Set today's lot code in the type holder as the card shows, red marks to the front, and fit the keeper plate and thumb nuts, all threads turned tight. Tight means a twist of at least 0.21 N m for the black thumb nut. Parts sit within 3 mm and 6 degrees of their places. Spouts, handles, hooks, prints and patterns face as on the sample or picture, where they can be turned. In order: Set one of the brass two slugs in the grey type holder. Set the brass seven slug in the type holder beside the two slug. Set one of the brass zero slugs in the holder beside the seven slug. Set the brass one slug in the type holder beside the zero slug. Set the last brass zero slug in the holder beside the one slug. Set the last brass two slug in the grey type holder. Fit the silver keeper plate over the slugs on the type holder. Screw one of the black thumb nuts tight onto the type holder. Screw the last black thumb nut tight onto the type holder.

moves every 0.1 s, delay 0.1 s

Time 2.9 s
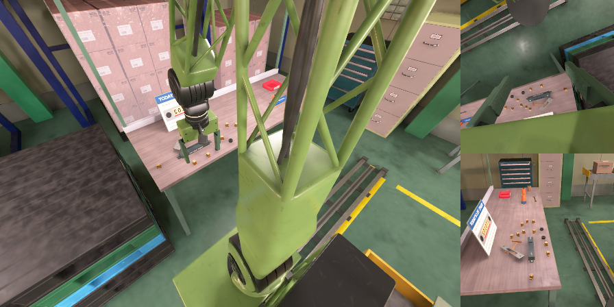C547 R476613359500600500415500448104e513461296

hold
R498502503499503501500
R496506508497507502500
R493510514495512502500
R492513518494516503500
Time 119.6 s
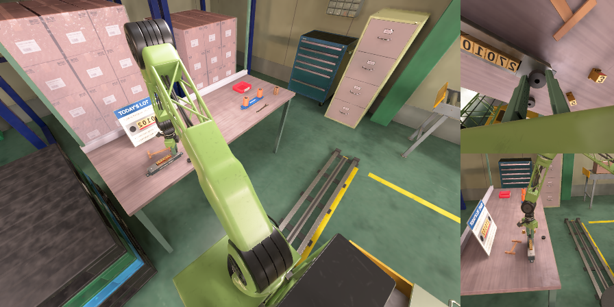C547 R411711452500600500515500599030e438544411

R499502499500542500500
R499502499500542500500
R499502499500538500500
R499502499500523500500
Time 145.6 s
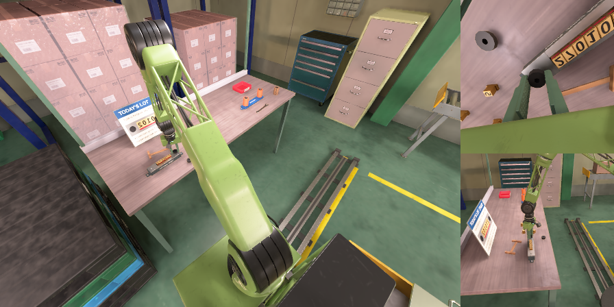C547 R411712452500600500406500467028e438544411

hold
R500502498499504500511
hold
hold
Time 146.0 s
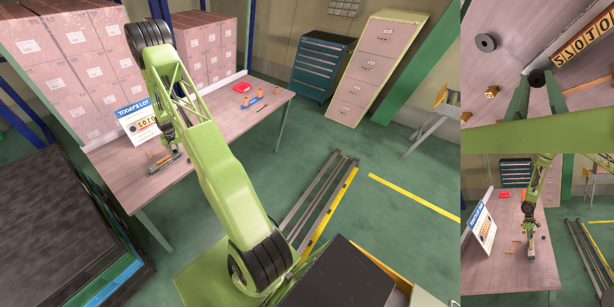C547 R411712452500600500405500469028e438544411

hold
R500500500
hold
hold
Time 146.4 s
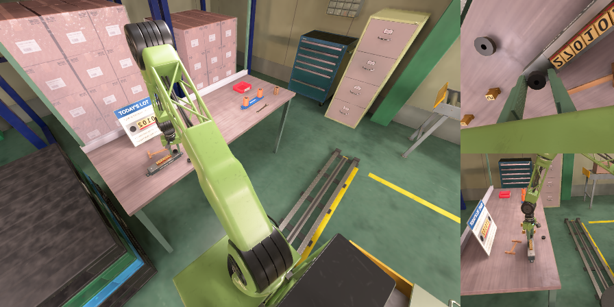C547 R411712452500600500404500471039e438544411

hold
R500495500
R500489500500500500507
R503484499500498500500
R507485497500496500500
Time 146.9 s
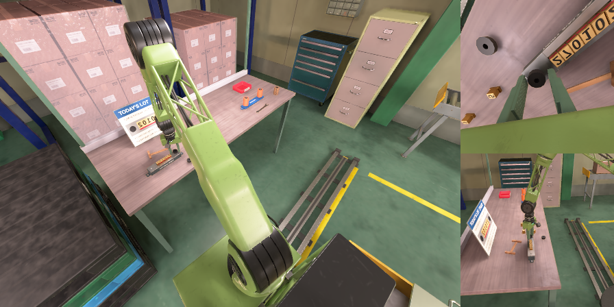C547 R411709452500600500404500471042e439541410

R516493492500491500500
R526502487500486500500
R532508484500483500500
R534509484500482500500
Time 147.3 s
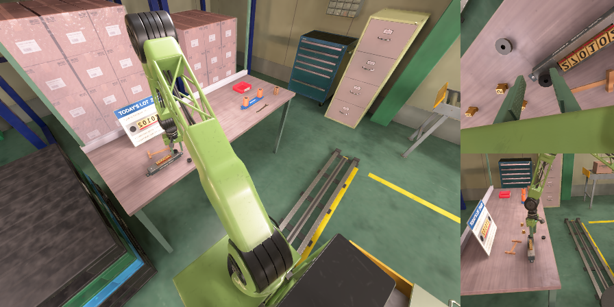C547 R418707449500600500409500459046e442538409

R532509485500483500500
R527508487500485500500
R519505491500490500500
R511503494500494500500
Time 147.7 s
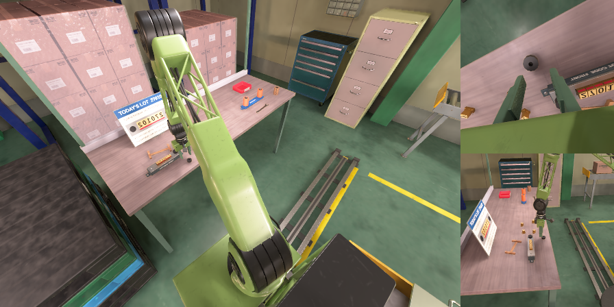C547 R431711442500600500422500438046e448537412

hold
hold
hold
hold
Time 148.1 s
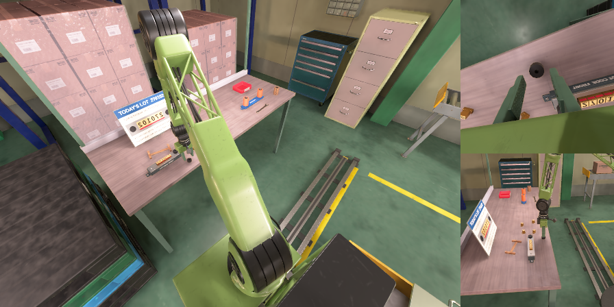C547 R434712441500600500425500434046e449537413

hold
R500506500
R501512500
R500518500
R500518500
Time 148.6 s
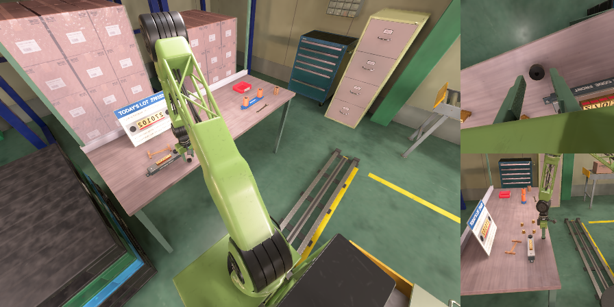C547 R434715441500600500425500434046e449539414

R500514500
R501508500
R500504500
hold
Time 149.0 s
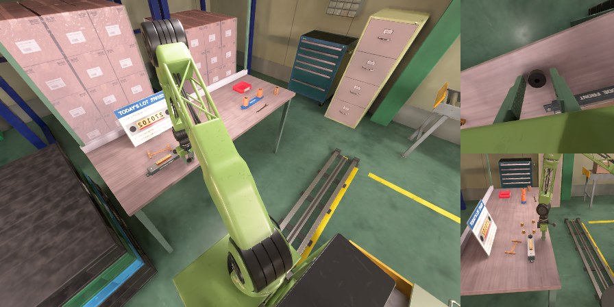C547 R434720441500600500425500434046e447544417

hold
R500499500500500500472
hold
hold
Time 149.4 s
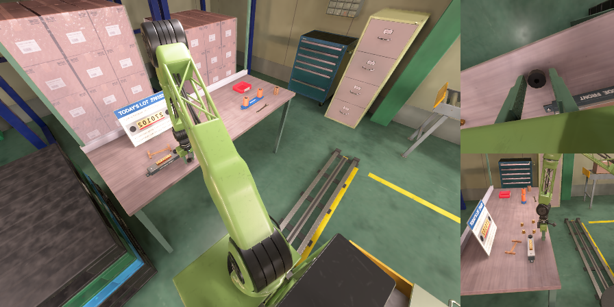C547 R434720441500600500425500434031e447545417

hold
hold
hold
hold
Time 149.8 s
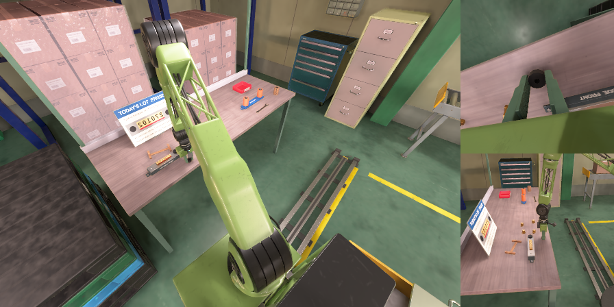C547 R434720441500600500425500434028e447545417

hold
R500495500
R500489500
R498483499500498500500
R495481498500496500500
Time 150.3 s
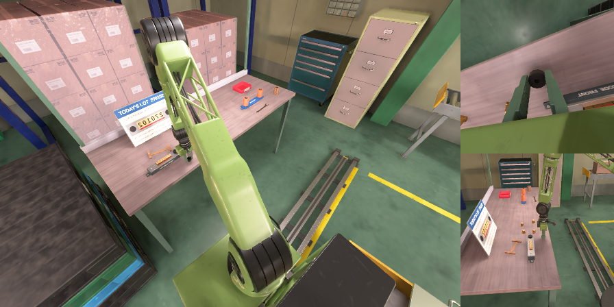C547 R434716441500600500426500433028e448541415

R487482495500492500500
R480485492500487500500
R475489490500483500500
R474490490500482500500
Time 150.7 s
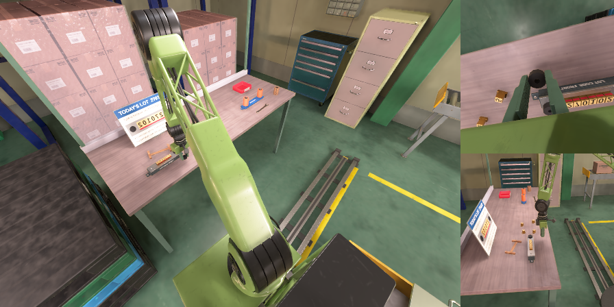C547 R428710438500600500436500423028e446537410

R473490490500482500500
R473492490500482500500
R473493489500482500500
R473494490500482500500
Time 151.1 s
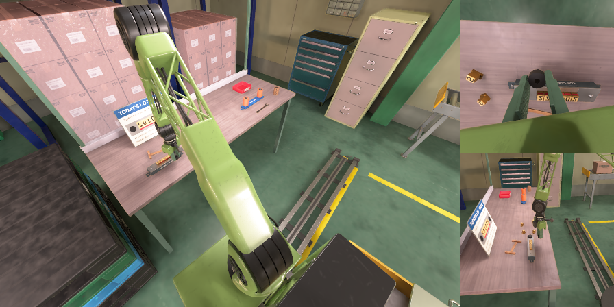C547 R416706434500600500459500409028e439534403

R473495490500482500500
R473496489500482500500
R473498489500482501500
R472499490500482501500
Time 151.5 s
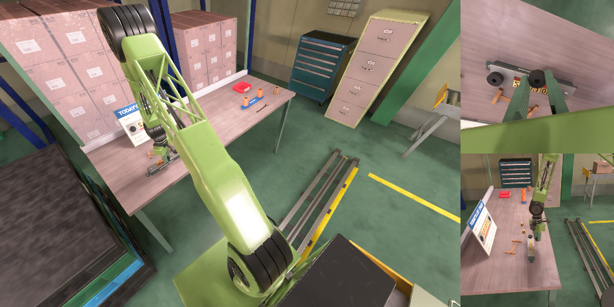C547 R404704429500600500485500401028e431533397

R473501490500483500500
R473502489500483500500
R473503489500482500500
R473503490500482500500
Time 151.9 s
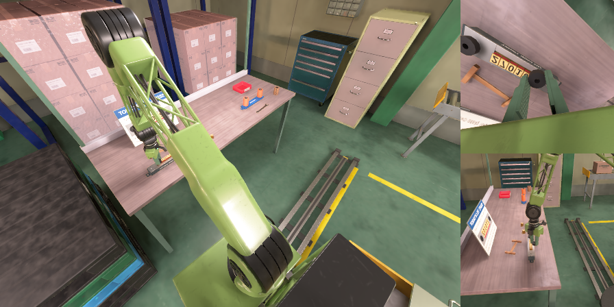C547 R391705424500600500515500401028e422535391

R475504491500484500500
R478503492500486500500
R486502494500490500500
R492501497500495500500
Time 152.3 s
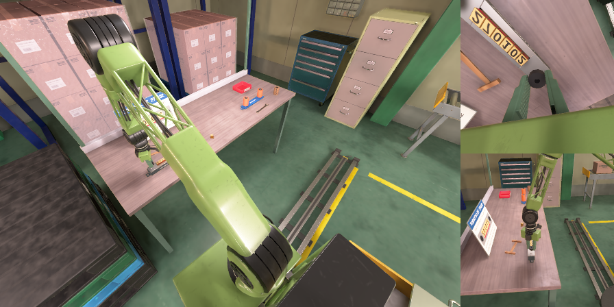C547 R383706421500600500534500406028e417537388

hold
hold
R500500499
hold
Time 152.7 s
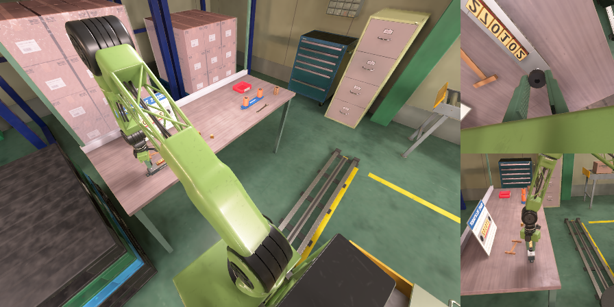C547 R381706421500600500536500407028e415538387

hold
hold
R500503500
R501506500
R501507500500499500500
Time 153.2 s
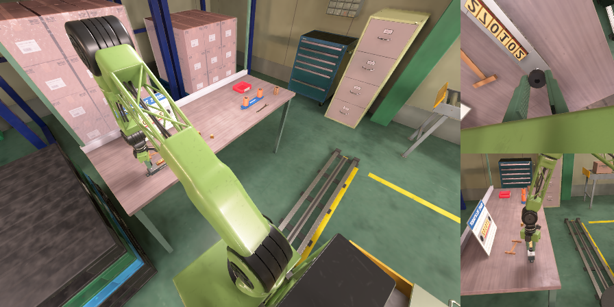C547 R381707420500600500536500407028e415539388

R500506500
R500506500
R500506500
R500504500
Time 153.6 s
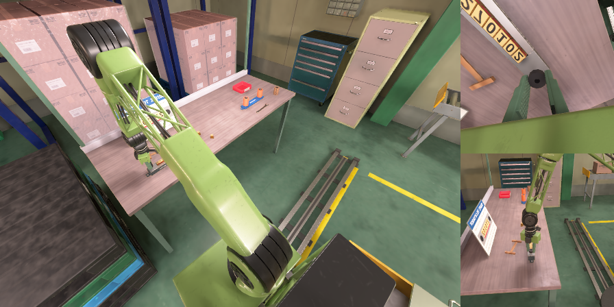C547 R382710420500600500537500407028e414540388

hold
hold
R501501500500517500500
R501501500500534500500
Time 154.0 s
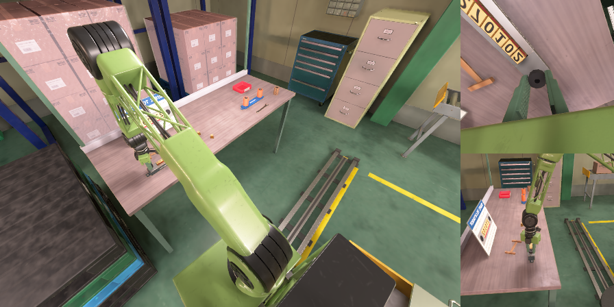C547 R381711420500600500537500407028e414541389

R501501500500541500500
R501501500500541500500
R501501500500541500500
R501501500500542500500
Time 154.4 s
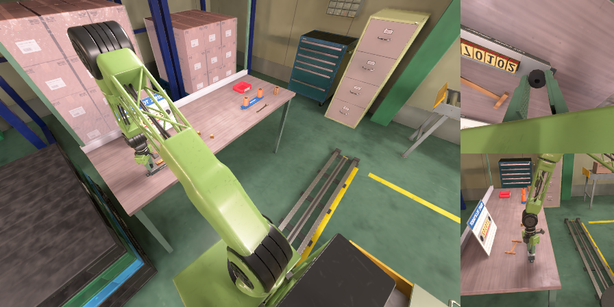C547 R381711420500600500483500401028e414541389

R501502500500542500500
R501502500499542500500
R501502500499541500500
R501502500500541500500
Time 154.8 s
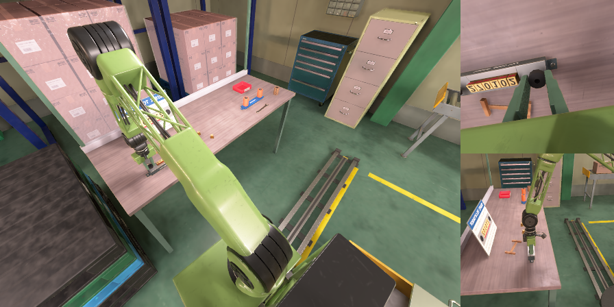C547 R381711421500600500424500435028e414541389

R500502500500542500500
R500502500500542500500
R501502500500541500500
R501502500500541500500
